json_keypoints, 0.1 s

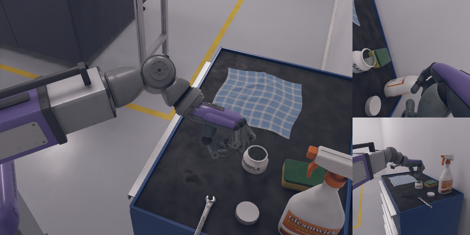R 199 668 141, 59 0 -80, 36 89 27, 0, tips 17 34 104, 18 61 104, 7 34 80, -8 30 71, -18 31 64. Camera 557 392 712, -64 27 -72, 38 92 0
{"arm": {"points": [127.5, 667.0, 237.7, 195.2, 658.6, 138.4, 202.4, 676.5, 143.9], "thumb": [16.8, 33.7, 104.4], "index": [18.4, 60.9, 104.5], "middle": [6.8, 34.2, 80.1], "ring": [-8.4, 29.9, 71.4], "little": [-17.9, 31.2, 64.3]}}

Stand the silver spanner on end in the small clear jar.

{"arm": {"points": [151.1, 648.7, 227.1, 205.4, 634.3, 120.2, 217.3, 657.6, 126.5], "thumb": [17.2, 29.4, 104.7], "index": [17.7, 66.2, 105.3], "middle": [6.8, 35.2, 85.2], "ring": [-8.4, 30.9, 78.4], "little": [-17.3, 31.9, 67.1]}}
